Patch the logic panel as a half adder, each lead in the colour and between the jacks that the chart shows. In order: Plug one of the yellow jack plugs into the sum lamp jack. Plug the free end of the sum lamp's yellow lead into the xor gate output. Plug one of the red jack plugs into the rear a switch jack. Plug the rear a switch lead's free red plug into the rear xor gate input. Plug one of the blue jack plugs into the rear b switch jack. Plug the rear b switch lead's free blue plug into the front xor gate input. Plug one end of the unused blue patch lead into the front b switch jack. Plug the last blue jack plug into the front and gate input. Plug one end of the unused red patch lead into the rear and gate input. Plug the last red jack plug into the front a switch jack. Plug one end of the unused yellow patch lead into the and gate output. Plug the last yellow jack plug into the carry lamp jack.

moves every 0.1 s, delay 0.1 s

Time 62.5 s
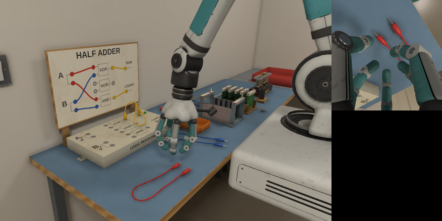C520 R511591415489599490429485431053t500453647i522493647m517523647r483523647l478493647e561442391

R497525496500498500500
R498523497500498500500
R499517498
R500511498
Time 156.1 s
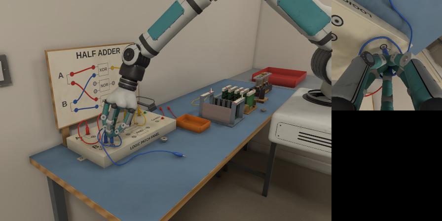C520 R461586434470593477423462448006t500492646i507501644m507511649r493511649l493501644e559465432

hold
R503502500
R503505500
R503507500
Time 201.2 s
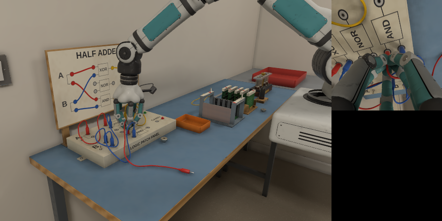C520 R471589454495600497467496406004t500494647i507500644m506512649r493510648l491500644e556469436

Rm499494497
R502509500m498491496
Rl510501493
R502508500
R502505500
R502502500
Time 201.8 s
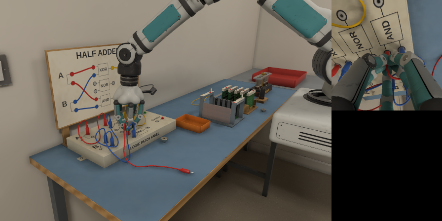C520 R471589454495600497467496406004t500493647i507500643m506511649r494510648l491499643e556469436

R502498500
R503496500
R503496500
R502496500m498494497l510501493
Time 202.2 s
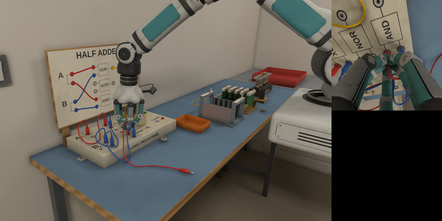C520 R471588454495600497467496406004t500493647i507499644m506509648r493510648l491499643e556468436

Ri489502492
Ri488502492
Rt500494500i507498501m506508501r494508501l492497500
Rt500487500i509497501l491497501
Rt500487499i509497500l490498500
Rt500486498i510496501m506508500r494508500l490497501
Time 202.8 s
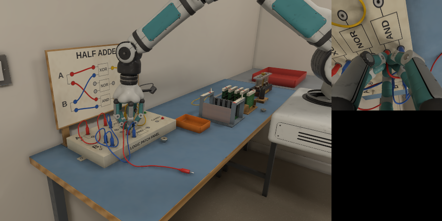C520 R471587454495600497467496406018t500485647i512498644m510515649r489515649l486496643e557468436

Rt500482500i508496502m506508500r494508500l493497502
Rt500479501m506507499r495506499l496498503
Rt500479501m503504499r497503499l499499503
Ri501499501m502501498r499501498
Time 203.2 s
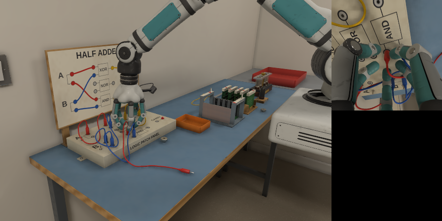C520 R471588454495600497467496406045t500463647i521494646m516522648r484523648l478494645e557468436

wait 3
Rm500501500
hold
hold
R502495500
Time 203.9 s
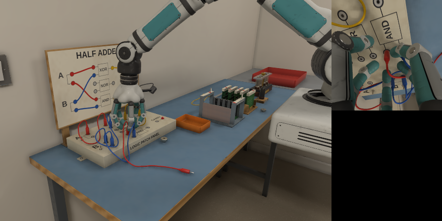C520 R471588454495600497467496406053t500453647i522493646m516523646r483523647l478494646e557468436

R502490500
R502480500500501501500
R503473498500502501500
R509468493500508500500
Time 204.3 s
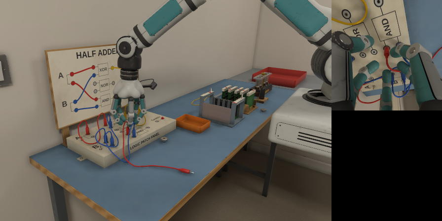C520 R471580454494600497465495406053t500453647i522493646m516523646r483523647l478494646e560464435

R517468486500516500500
R527474476500526501500
R535482468499534501500
R540490464499539502500
